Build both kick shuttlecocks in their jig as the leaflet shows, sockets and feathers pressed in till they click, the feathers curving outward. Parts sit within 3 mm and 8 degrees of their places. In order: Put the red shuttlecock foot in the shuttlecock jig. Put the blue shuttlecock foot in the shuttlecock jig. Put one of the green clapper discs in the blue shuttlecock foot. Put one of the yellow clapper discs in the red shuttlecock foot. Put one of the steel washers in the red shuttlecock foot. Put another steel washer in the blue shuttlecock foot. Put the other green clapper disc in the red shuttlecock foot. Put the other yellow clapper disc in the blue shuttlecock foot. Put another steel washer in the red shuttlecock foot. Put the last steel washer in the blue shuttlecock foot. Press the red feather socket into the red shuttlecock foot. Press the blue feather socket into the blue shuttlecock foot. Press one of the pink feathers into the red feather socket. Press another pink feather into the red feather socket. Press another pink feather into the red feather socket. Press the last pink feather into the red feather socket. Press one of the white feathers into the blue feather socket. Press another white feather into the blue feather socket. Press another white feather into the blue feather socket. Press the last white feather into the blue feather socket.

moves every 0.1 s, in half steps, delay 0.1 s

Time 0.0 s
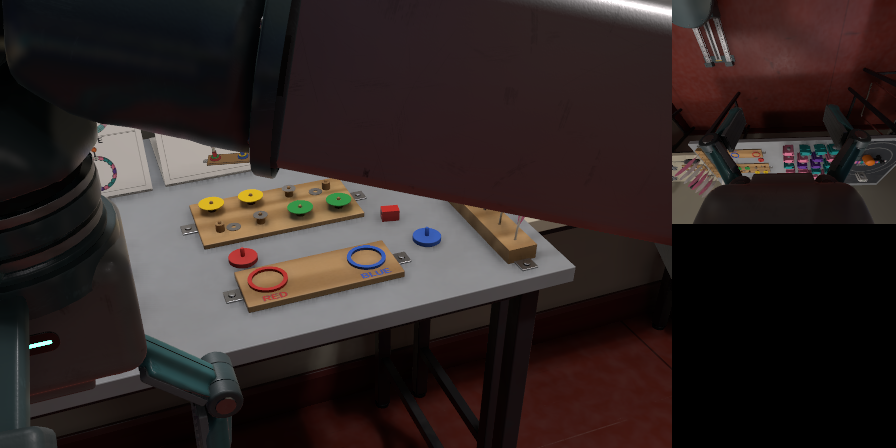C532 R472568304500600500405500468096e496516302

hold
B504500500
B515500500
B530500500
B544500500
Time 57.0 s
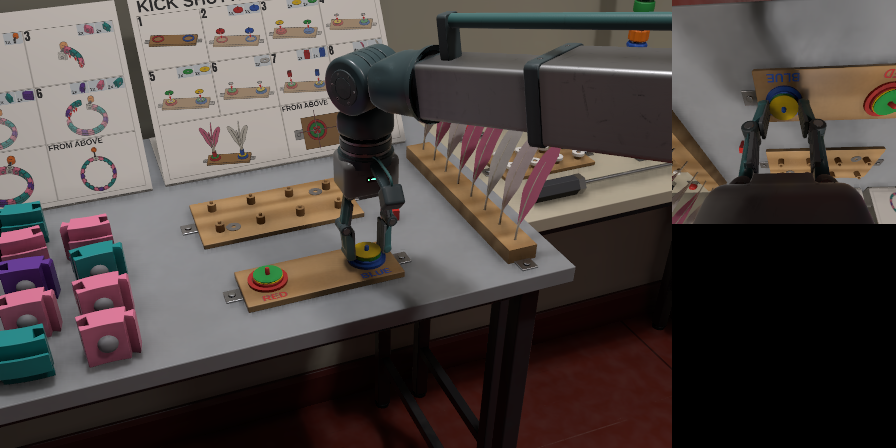C532 R506639459500600500406500467037e523577441

hold
R500500500500500500510
R500500500500500500508
hold
hold
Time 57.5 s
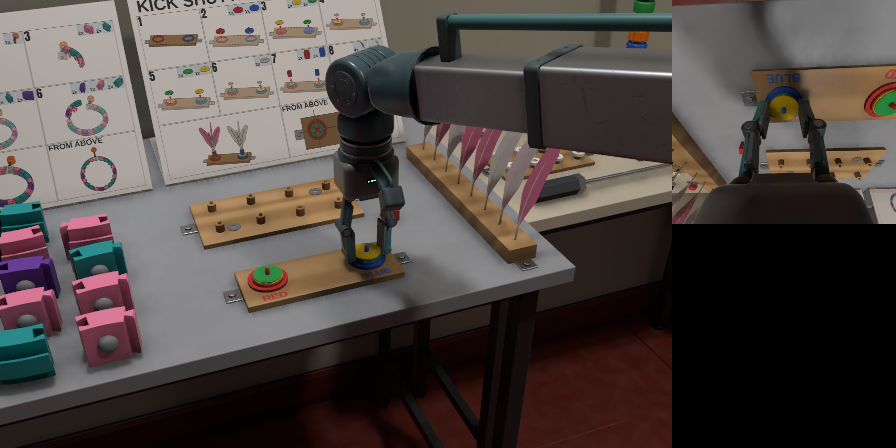C532 R506639459500600500406500467037e523577441

hold
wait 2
R500494500
R498486499
R488476504500504500500
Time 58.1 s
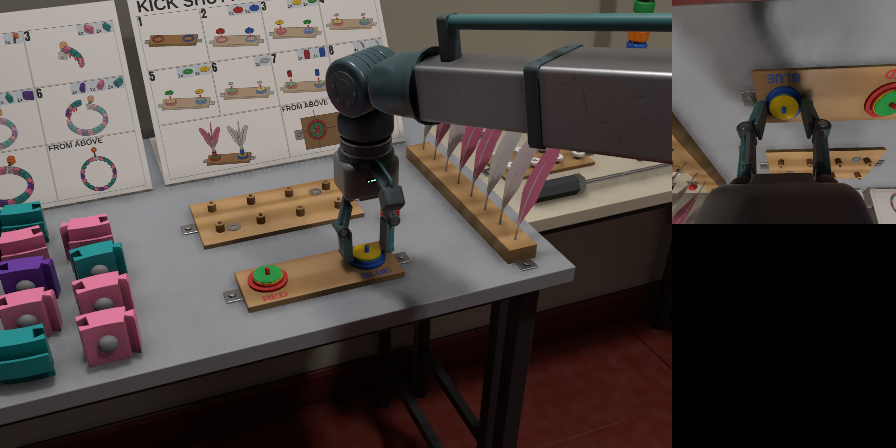C532 R506639459500600500406500467045e523576441

R468470512500508500500
R435474525500514500500
R401480538500520500475
R374488547500524500500
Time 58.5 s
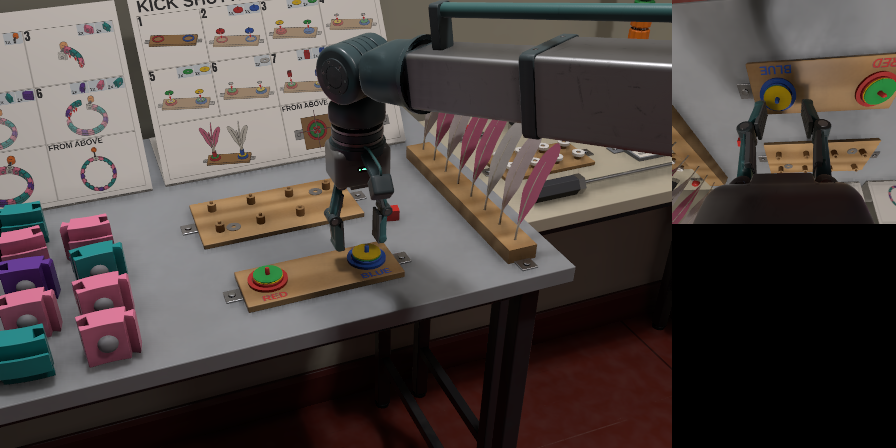C532 R502635460500600500404500470045e520574443

R359494552500528500500
R354500555500530500500
R356506553500530500500
R367512549500526500500
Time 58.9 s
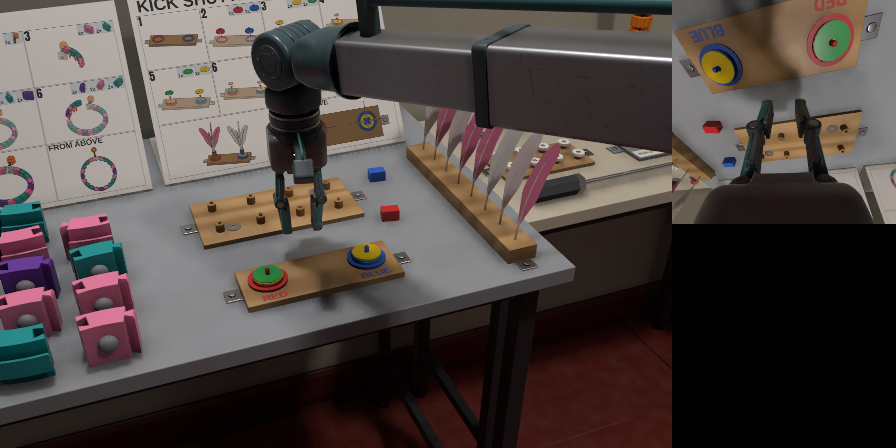C532 R482633468500600500401500484022e500573451

R387518541500522500500
R421520528499516502500
R454520515
R481514506
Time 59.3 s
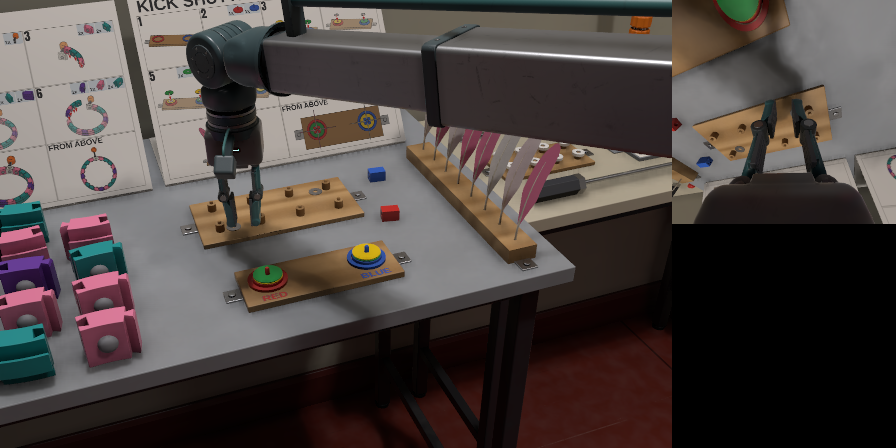C532 R462636475501600500400501498020e480576460

R495508502
R499504502
hold
hold
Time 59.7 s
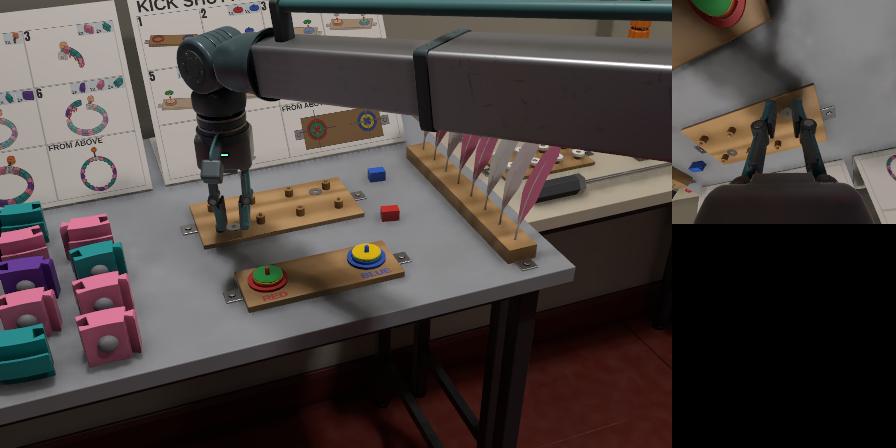C532 R460638476500600500400500499020e479577460

hold
R499510497500500500480
R500520496
R498526493
R502528494501500498500
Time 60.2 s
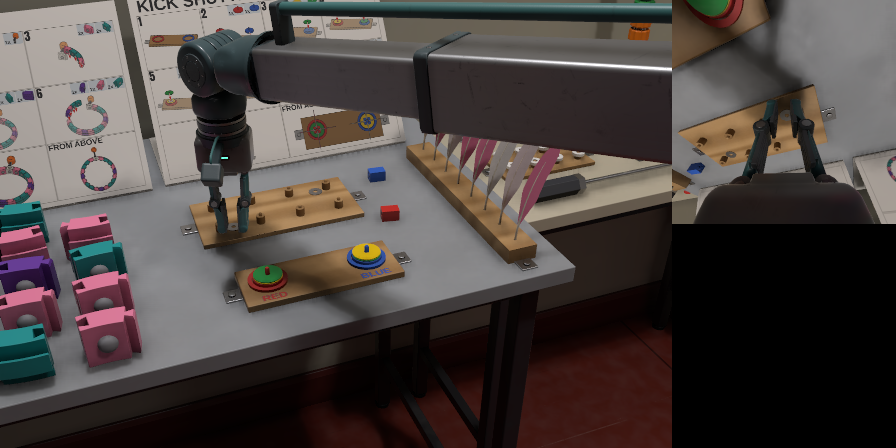C532 R460639475500600500400500499005e479578460

R501522498
hold
R500504506
R500504513
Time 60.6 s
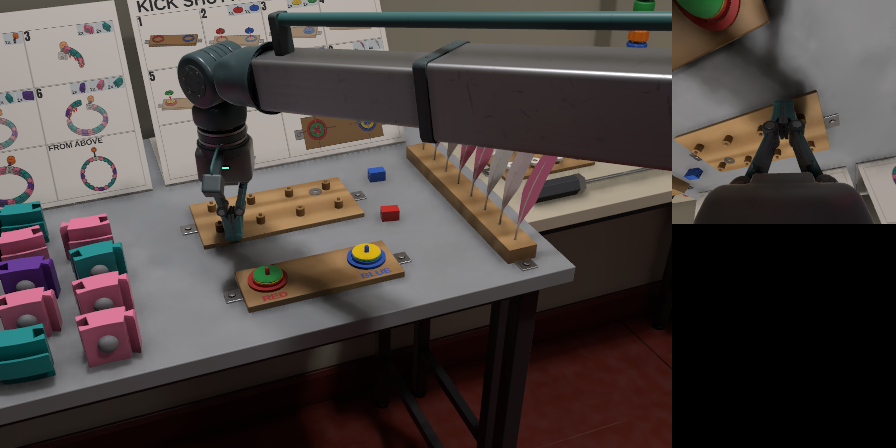C532 R460642475500600500400500499000e479581459

R500504523
R499504532
R499504536
R499504536
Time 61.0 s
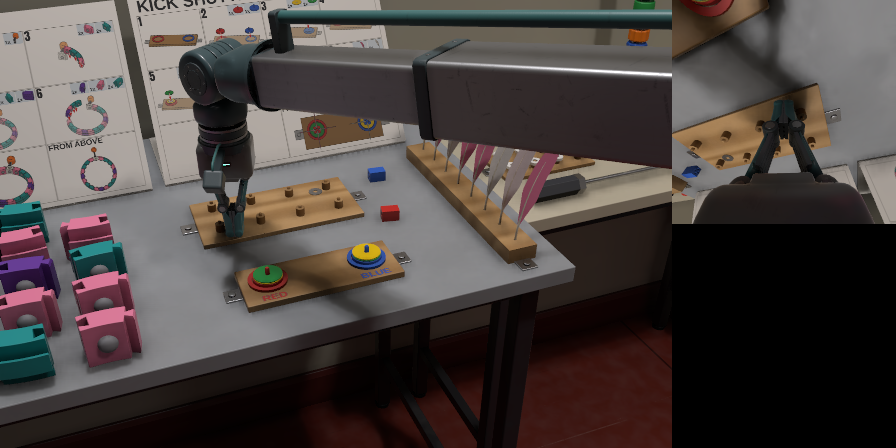C532 R460642479500600500400500499000e479581463

R499504532
R500504528
R499500519
R500498511498502499527
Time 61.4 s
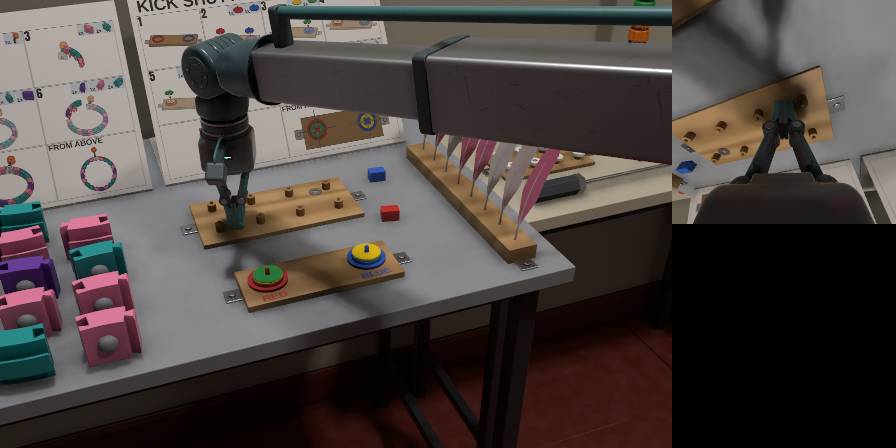C532 R460642483500600500400500499000e478581467

R500492504491510501500
R499486502480522503500
R500482506459540506500
R498482512442558513500
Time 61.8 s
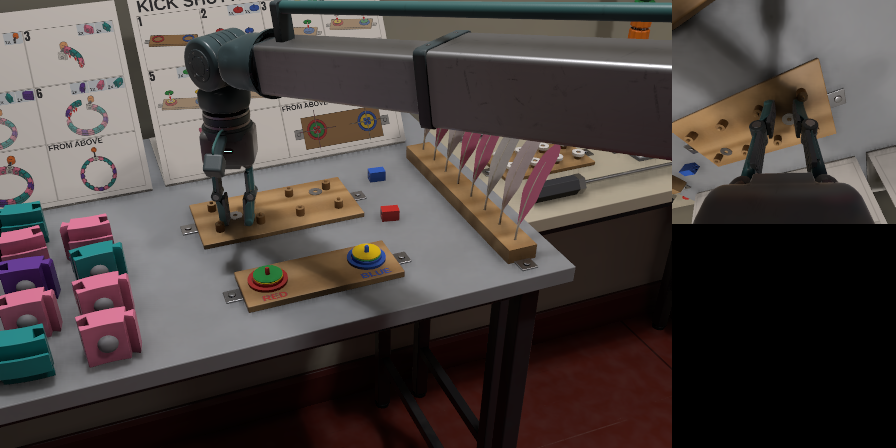C532 R460640484499600491400499509027e479580472

R497486518428572520500
R497488520424578527500
R496492522425578534500
R496496522433572537500
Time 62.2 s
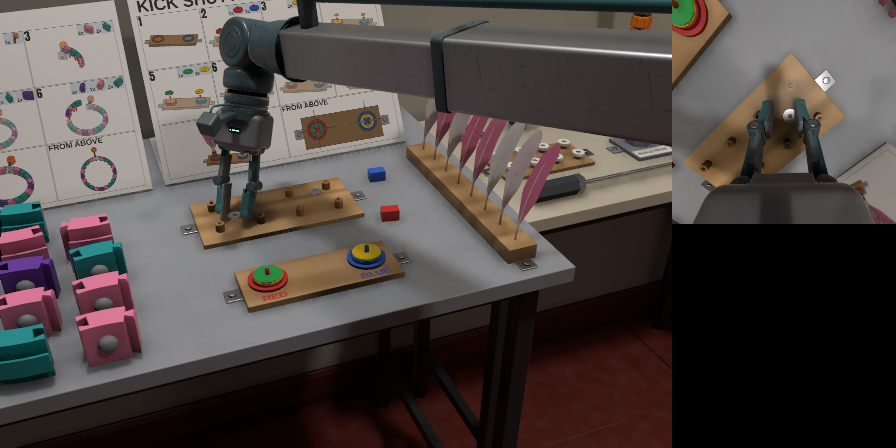C532 R460638487476588459412498547027e489584491

R497500518450558532500
R499502515466540524500
R499502508480522514500
R499500504491510507500
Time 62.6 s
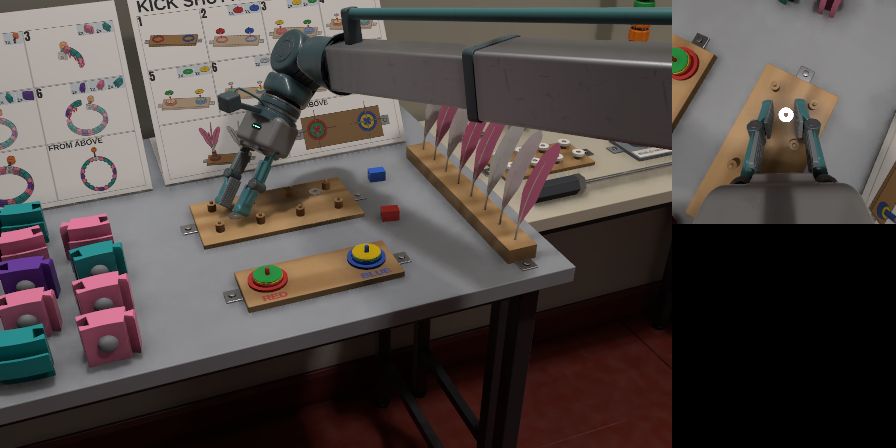C532 R459639489452572450428500569027e501592498

hold
hold
hold
R500506500
R500510500
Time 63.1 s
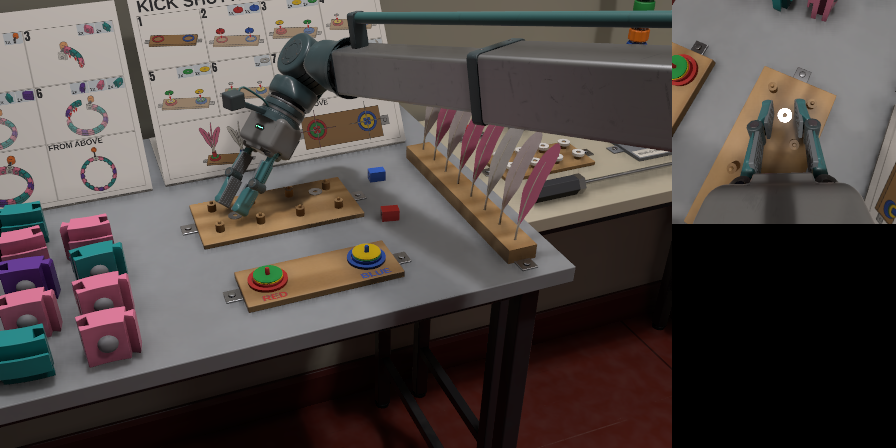C532 R459639489451571449429500570027e502593499

R498514499
R498514499
hold
R500506500
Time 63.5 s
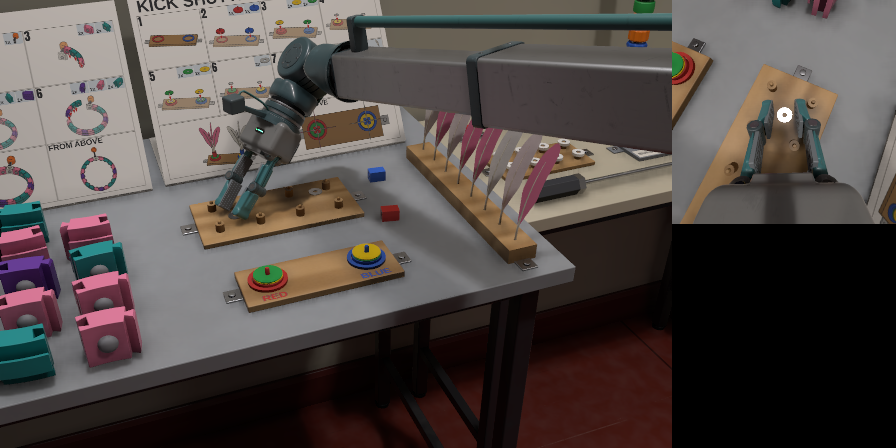C532 R459640489451571449429500570027e502594499

R500506500500500500490
hold
hold
hold
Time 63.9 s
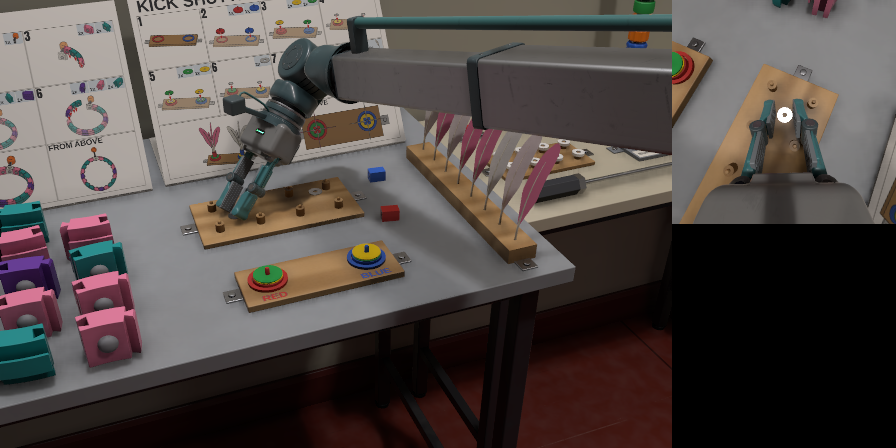C532 R459640489450570449429500570018e502595499

R500506500500500500497
hold
hold
R498498499
R499490497
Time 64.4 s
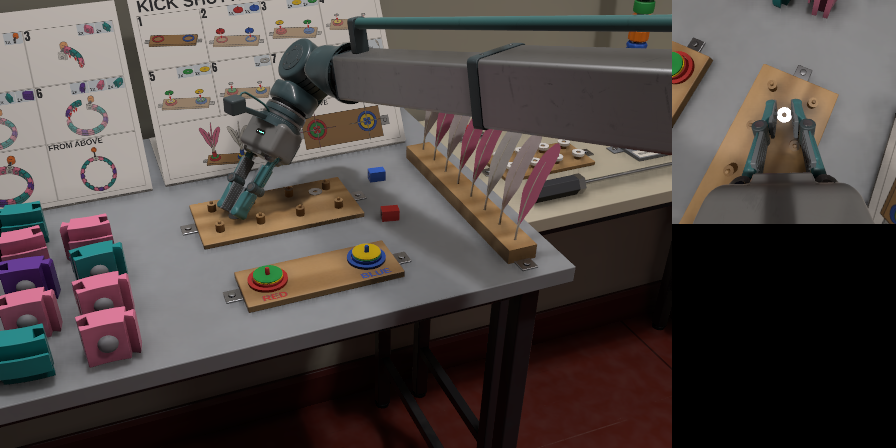C532 R459640489450570449429500570018e502595499

R504476484
R513464464
R529462428
R540466393
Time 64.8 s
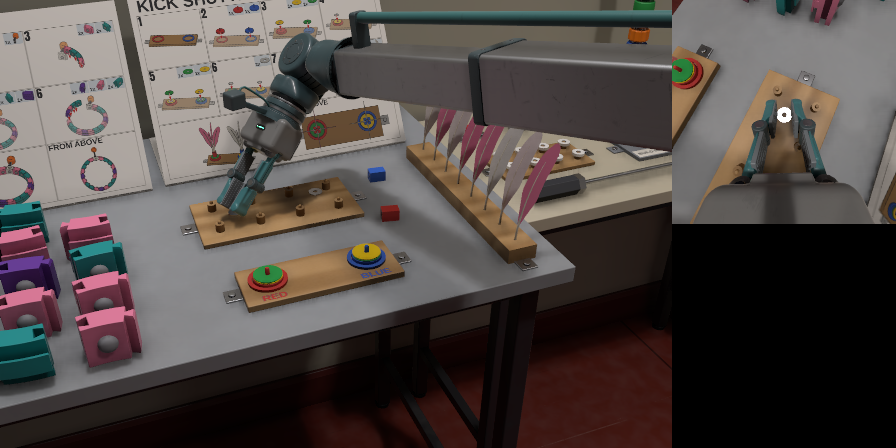C532 R461636485450570449429500570018e504591494

R549472367
R554476356
R554484354
R552492361
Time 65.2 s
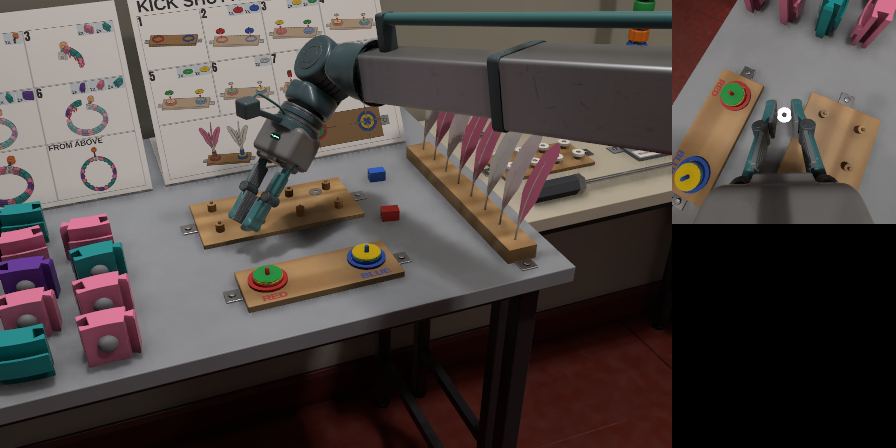C532 R469632463450571450429500570018e513587473

R541500389
R529504421
R518504458
hold
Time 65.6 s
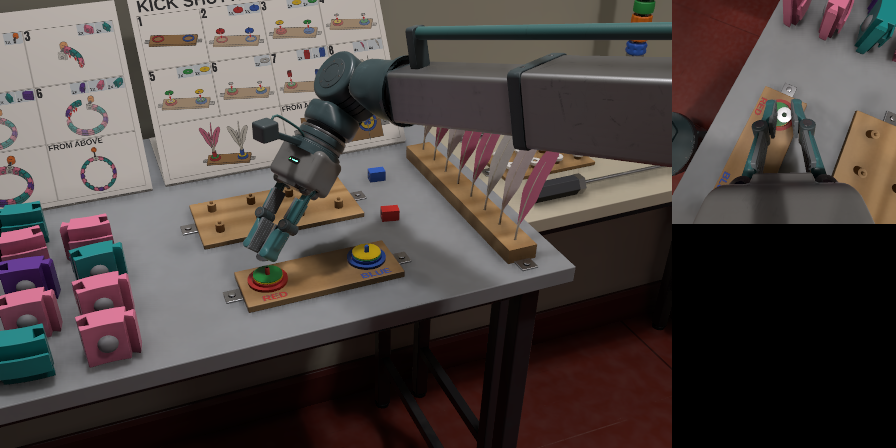C532 R474632448450571450429500570018e519586459

hold
hold
hold
R500504500
R498508499
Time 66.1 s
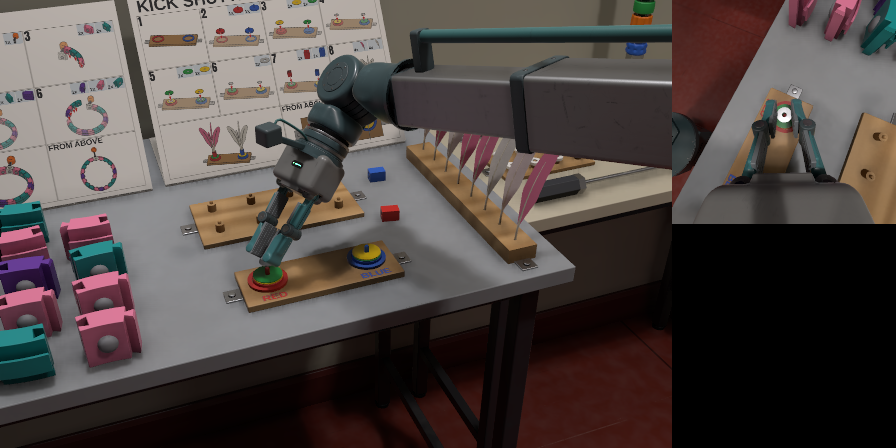C532 R475632448450570449429500570018e519587458

R498516499
R498522499
R500522500
R500520500
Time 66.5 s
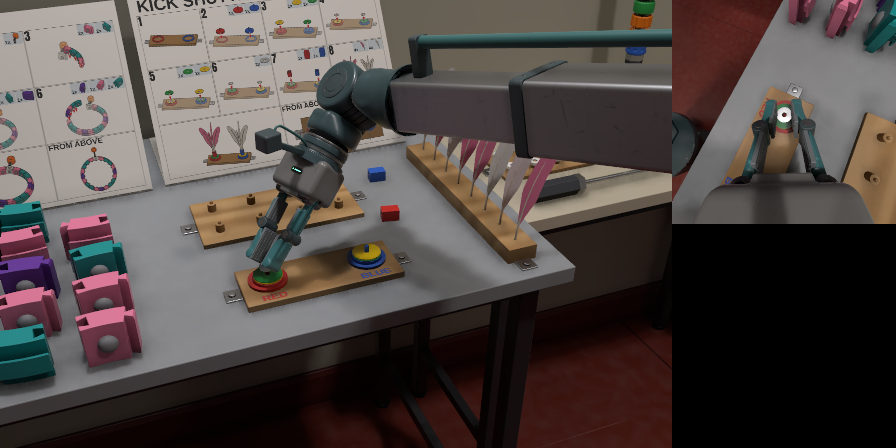C532 R474635447450570449429500570018e519589458

hold
R500508500
hold
hold
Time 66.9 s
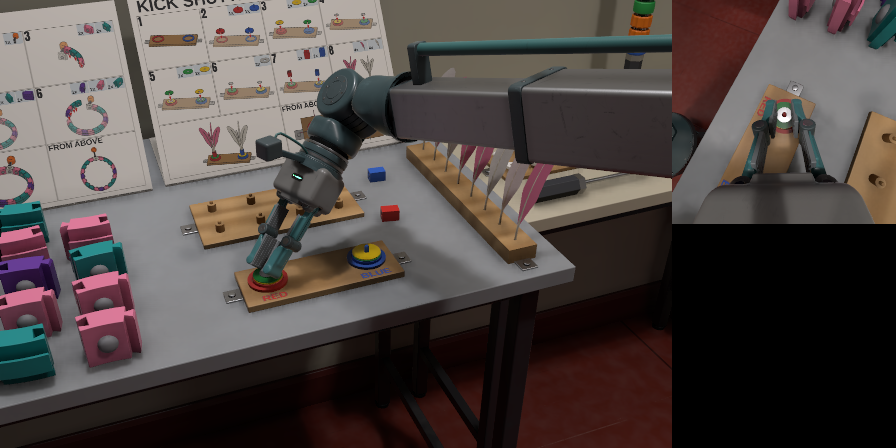C532 R474637448450570449429500570018e519590458

hold
R500500500500500500508
hold
hold
hold
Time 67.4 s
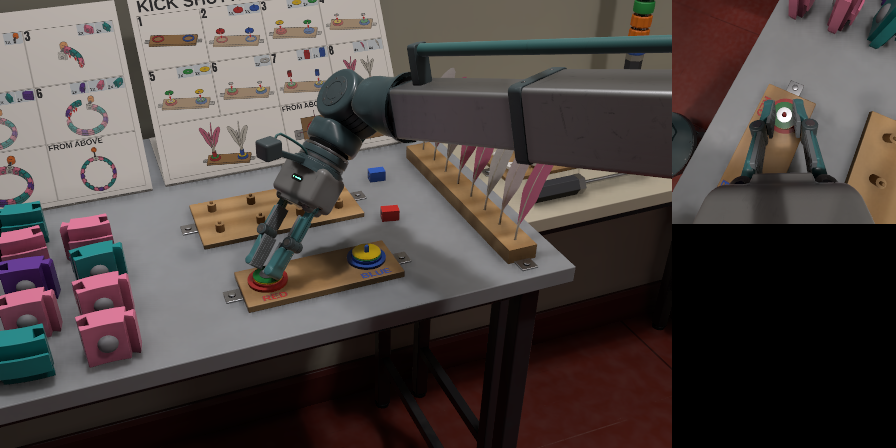C532 R474637448450570449429500570026e519591458

hold
R500494500
R501486503
R503476514503494497500
R508470535510488491500
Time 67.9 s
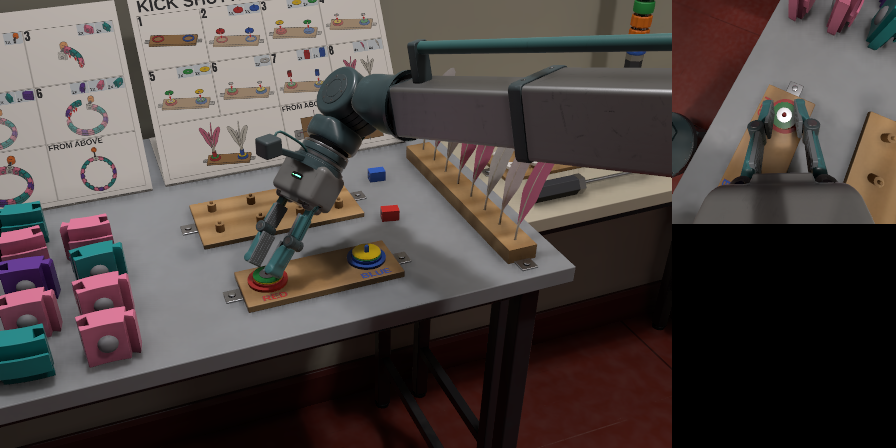C532 R474636448450570449429500570026e519590458

R514476571521474484500
R522484606531462475494
R528494636540452472500
R531498652547446471500
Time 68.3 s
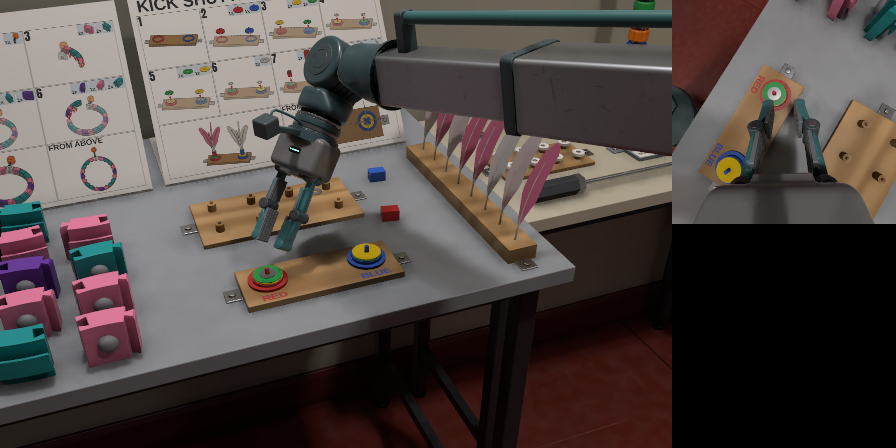C532 R477632462467582453417499556026e512581470

R533502659550444474500
R532504661554442475500
R532508661556442480500
R531512659557444485500
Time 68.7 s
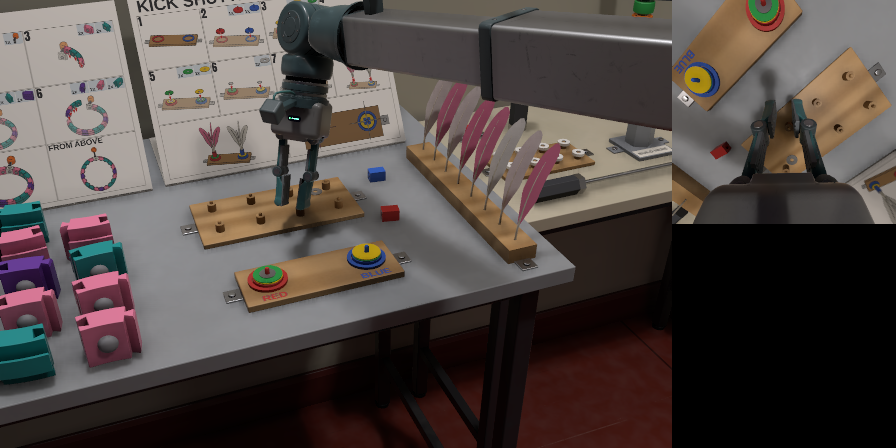C532 R482633484488594468405499532020e505576481

R529516647553448490500
R524520626546456491500
R516522589534468495500
R510522553520480497500
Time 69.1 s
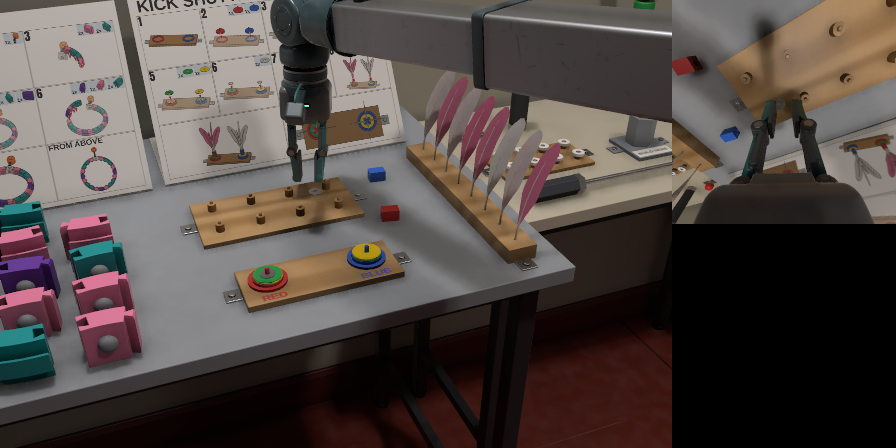C532 R486636508500600495400500503020e502575491

hold
hold
hold
R500502500
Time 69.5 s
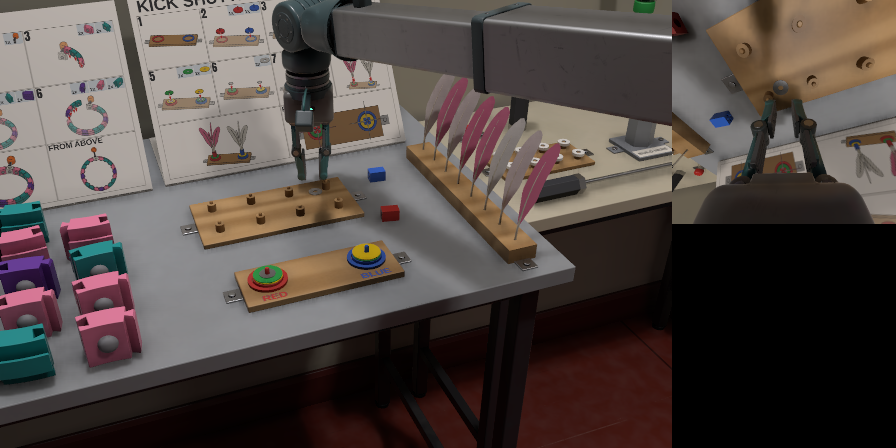C532 R487637511500600500400500499020e502577492

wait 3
R499512504500500500480
R500522506
R499530508
R499536508502500501500
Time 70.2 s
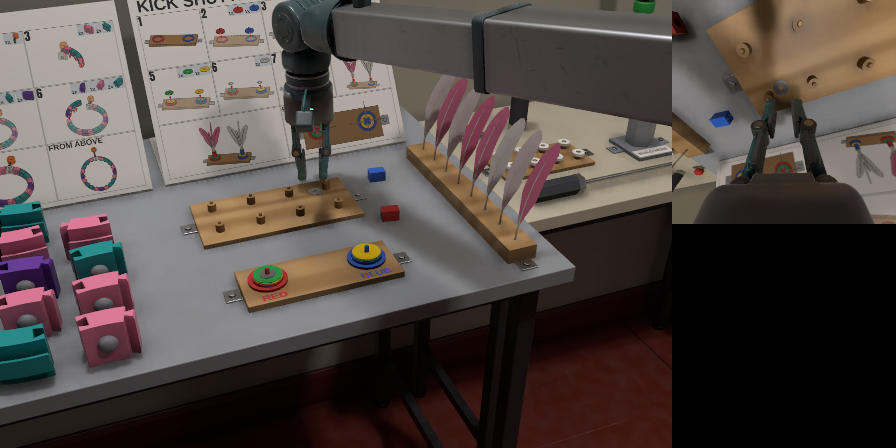C532 R488637511501600499400501499014e502577492

R493536508
R487536506
R493522495
R493522489
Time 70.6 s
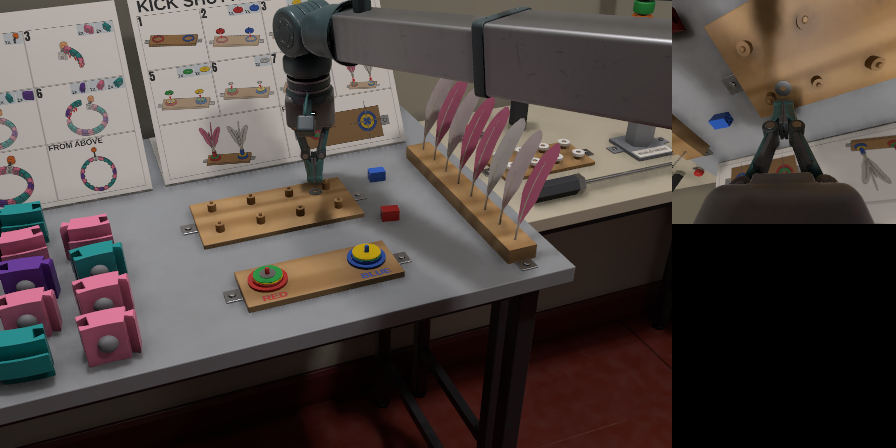C532 R488639511501600500400501499000e502579492

R493522478
R493522467
R494522459
R497514467
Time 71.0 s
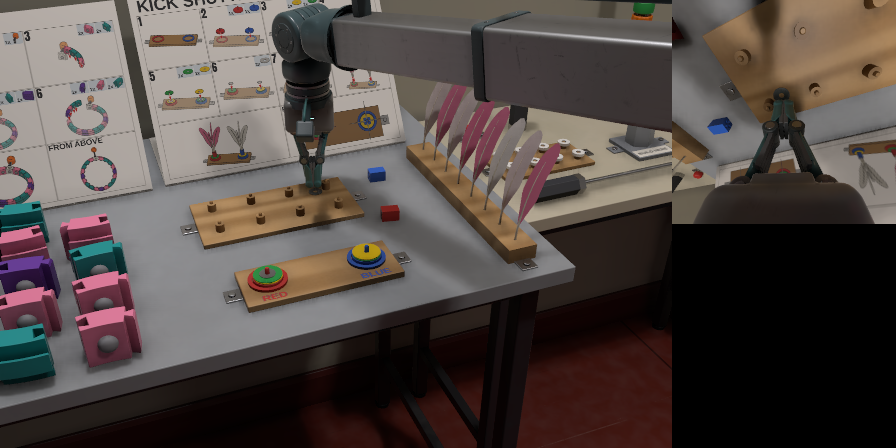C532 R487641508501600501400501499000e502580488

R501504479
R502500490497502501500
R502494494489510502500
R502488494478522502500
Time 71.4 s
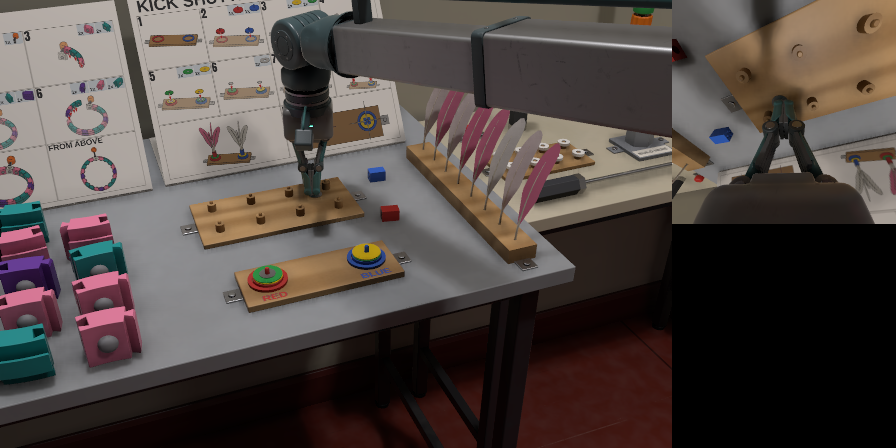C532 R487641505500600499400500500000e503580486

R505484493459542506500
R505482487442558513500
R504486482428572520500
R503488480423578529527
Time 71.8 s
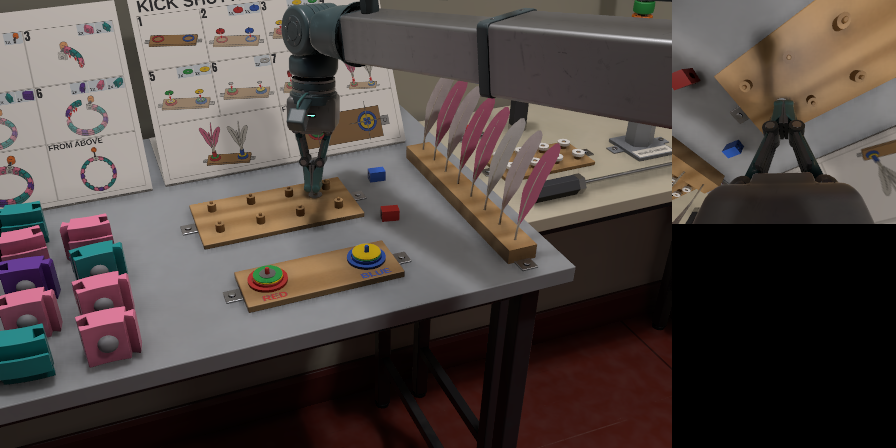C532 R487639503491596475404498527000e507580498

R505492481425578534500
R504496482433572537500
R502500488450556532500
R501502492466540524500
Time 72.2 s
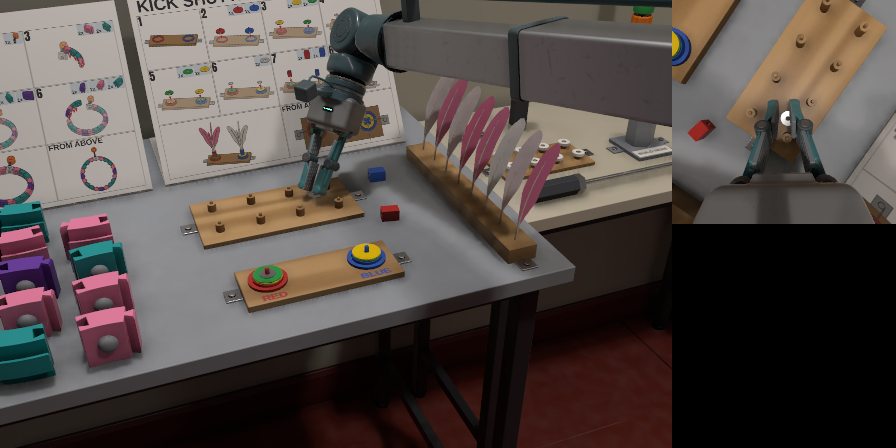C532 R488638500460578452422499563026e524589507

R501502496
R501502498491510507500
hold
hold
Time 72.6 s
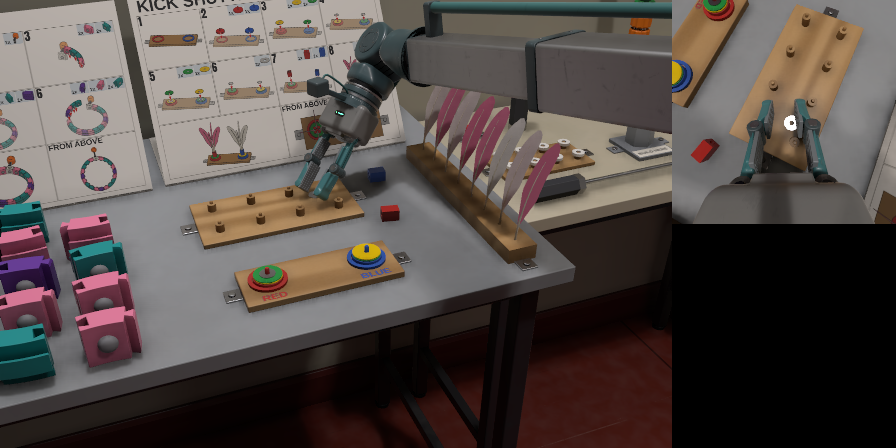C532 R488639500450571450429500570027e529593507

hold
hold
R500492500
R500484500501498498500
R499474502507488492500
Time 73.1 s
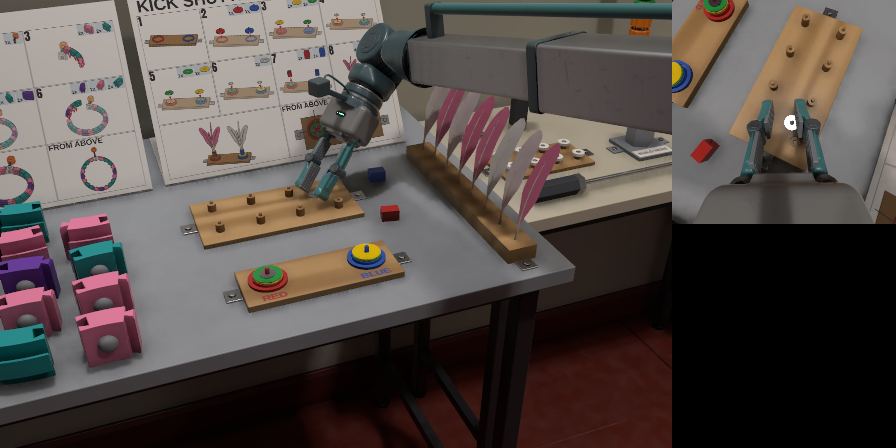C532 R488638500450571450429500570027e529592507

R500470506518474485500
R496474516537450475500
R495482524557426468493
R493492530575408466500
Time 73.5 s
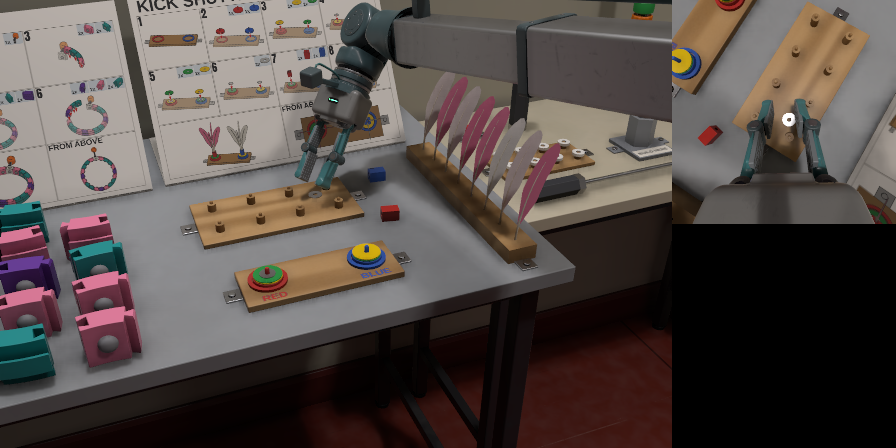C532 R488634501469583453415498553027e519583507

R494498534584398469500
R492508533582402479500
R491514531575414487500
R494520521553438494500
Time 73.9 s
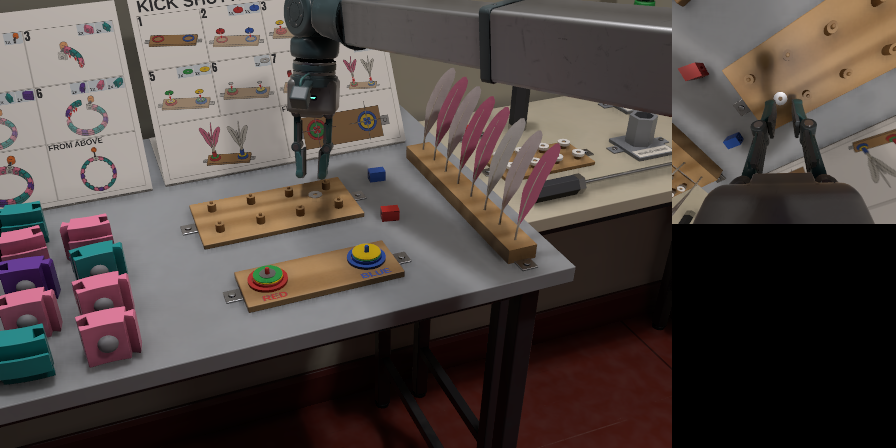C532 R487635506498599485400498503020e503575495

R497520514533462497500
hold
R499508504
hold
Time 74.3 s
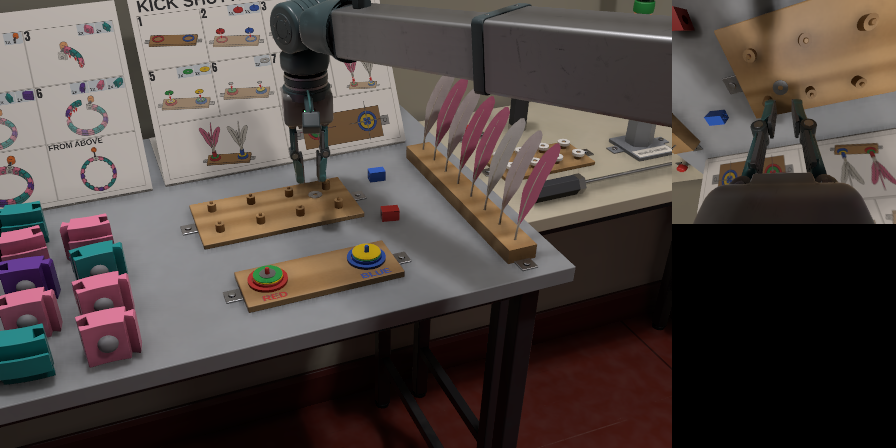C532 R486637508500600499401500486020e502577489

R500502500502498501500
hold
hold
hold
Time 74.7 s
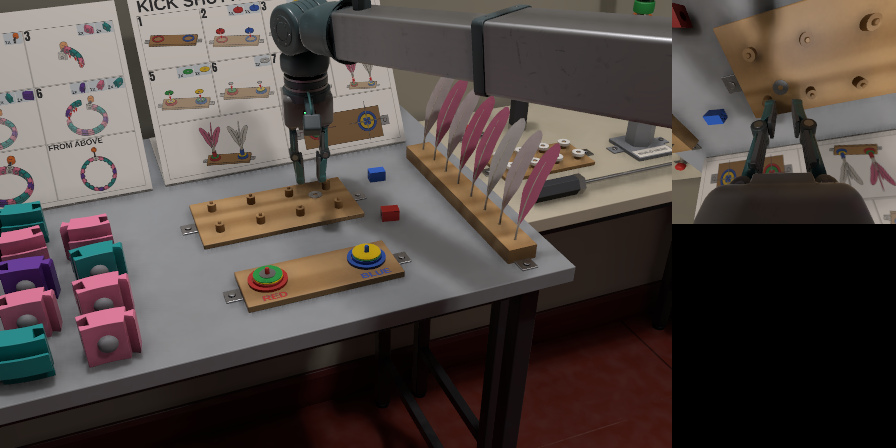C532 R486638508500600500401500485020e502577489

R499512502500500500480
R498522506
R498528506
R500530506
hold
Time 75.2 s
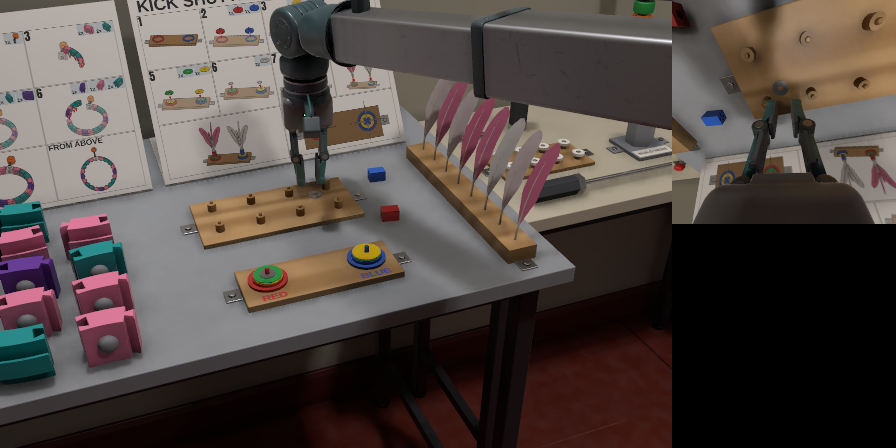C532 R487638508501600500401501485010e502579490

hold
R500504494
R503504486
R504504478
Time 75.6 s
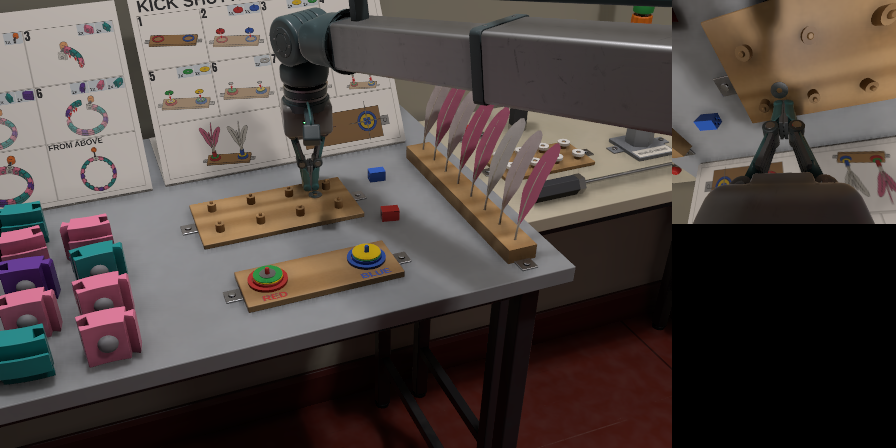C532 R486642509500600500401500485000e502581489

R505504470
R506504466
R505504463
R505504463
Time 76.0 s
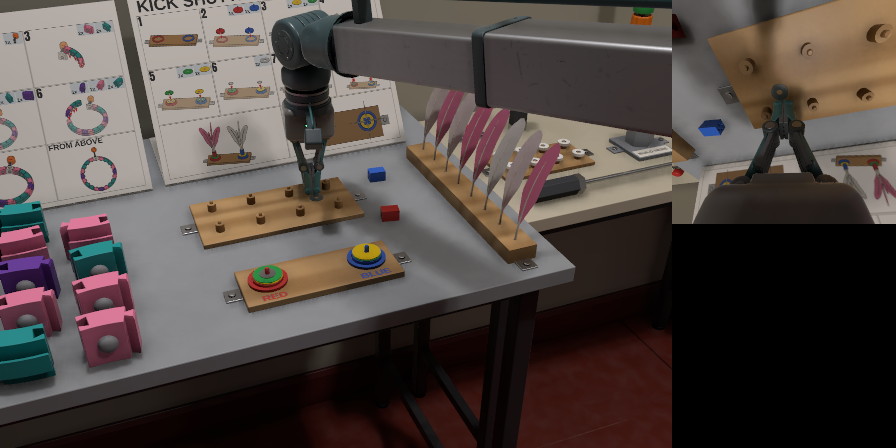C532 R487642505500600500401500485000e503581485

R505504463
R504504467
R502502473
R501500481
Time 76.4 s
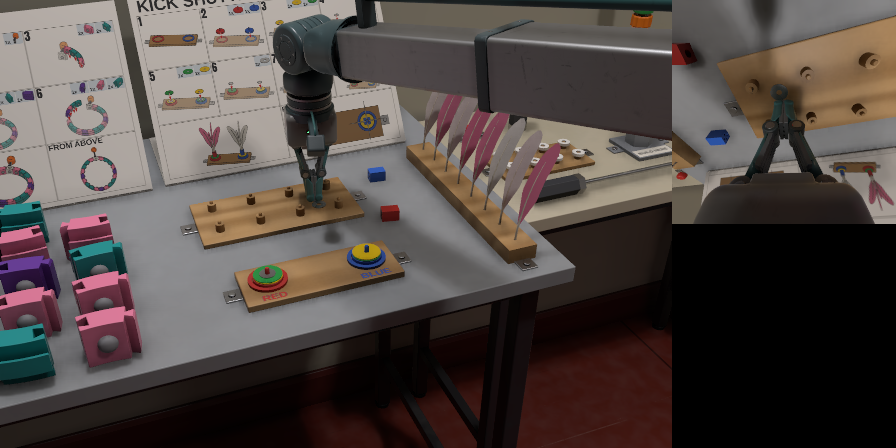C532 R488642500500600500401500485000e504581480

R500496489498496499527
R500488496491482497500
R501478498481460493500
R501472496469432486500
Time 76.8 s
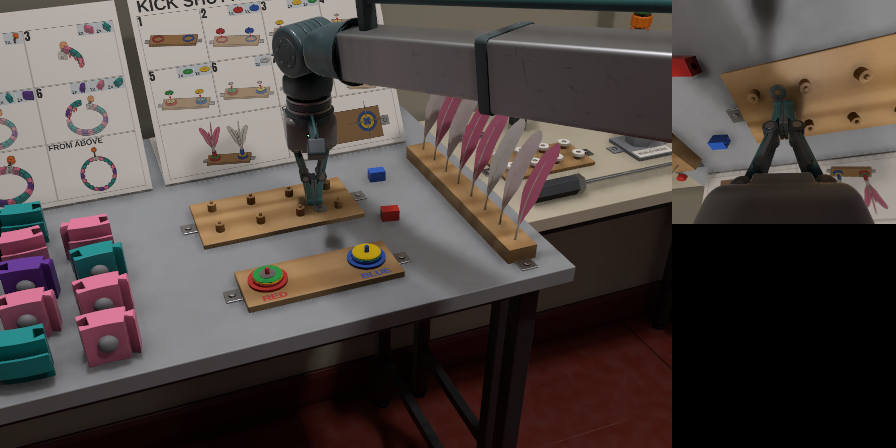C532 R488641497501600498402500480002e503579481

R503470493457406478500
R503474491452390467500
R504480489453382459500
R506490485458380452500
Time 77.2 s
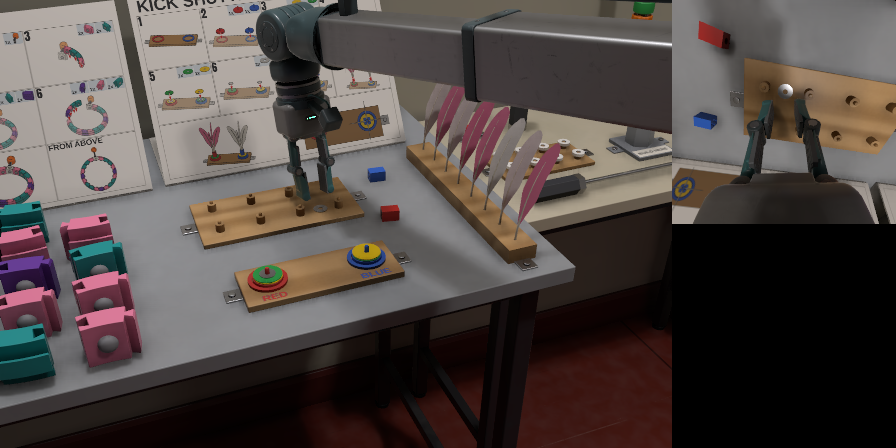C532 R488637496519596481423502436027e492578489

R504502482466378447500
R505510481477382442500
R504514482485390443500
R502512488492412452500
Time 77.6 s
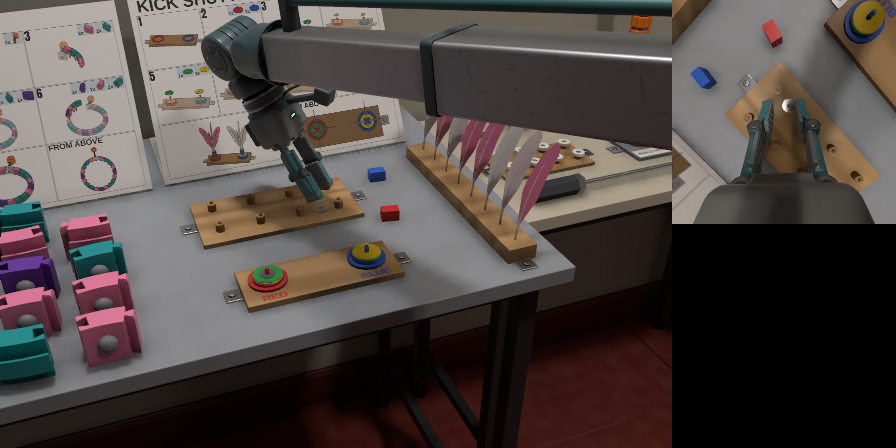C532 R489637494551585487472502404027e478584485

R499510491498438465500
R500508496499464480500
hold
hold
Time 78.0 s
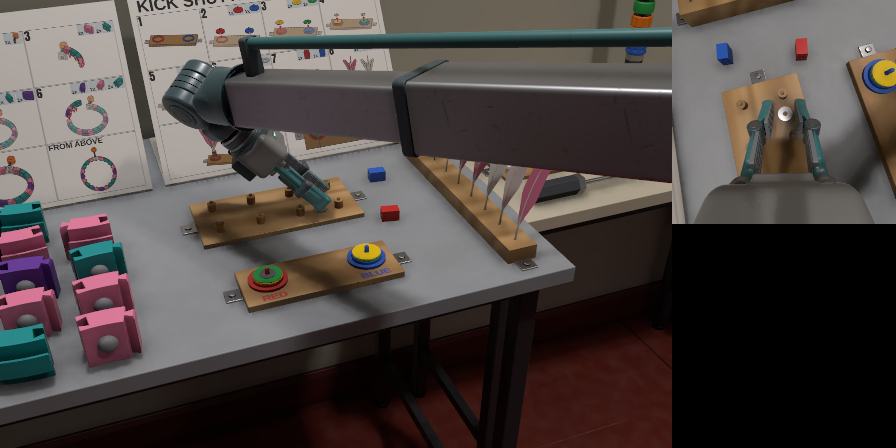C532 R489638493569572508512500401027e469592472

hold
hold
R503504499
R503508499
